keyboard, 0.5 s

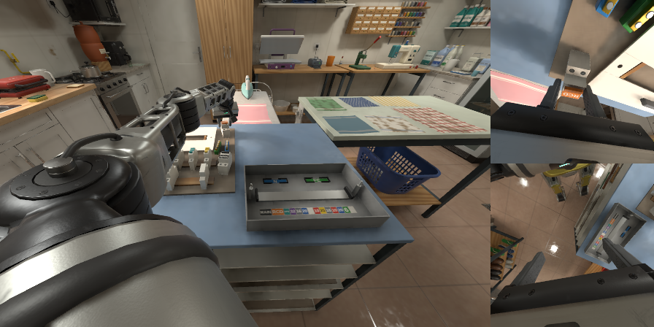R 206 -18 43, 0 100 0, -67 0 74, 110. L -101 357 754, -13 88 45, -96 0 -26, 42. Base. Head 48 39. Camera 425, 0 63 78, 100 0 0

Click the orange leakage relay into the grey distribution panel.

L> x18
